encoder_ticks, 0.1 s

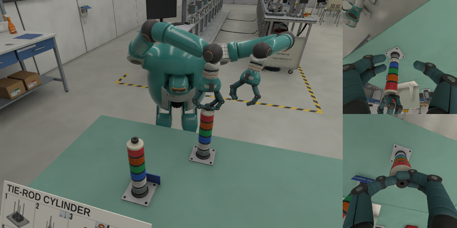R joints 153 17 -119 59 -33 78 141, 511 106 254, 1 0 -100, -6 100 0, 6, tips 0 -13 128, 12 0 127, -12 20 131. L joints 149 107 -111 128 -68 72 87, 414 277 237, 22 -26 -94, 76 64 0, 55, tips 0 36 134, 12 -36 135, -12 -35 135. Torso joints 408. Base. Camera 1316 -42 746, -84 0 -54, 0 100 1
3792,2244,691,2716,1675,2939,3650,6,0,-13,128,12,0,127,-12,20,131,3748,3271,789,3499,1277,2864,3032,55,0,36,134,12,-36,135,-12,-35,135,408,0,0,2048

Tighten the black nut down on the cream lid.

3793,2235,678,2699,1689,2942,3711,0,0,5,115,12,3,128,-12,-7,114,3747,3270,788,3497,1277,2864,3030,55,0,37,134,12,-35,136,-12,-35,135,408,0,0,2048
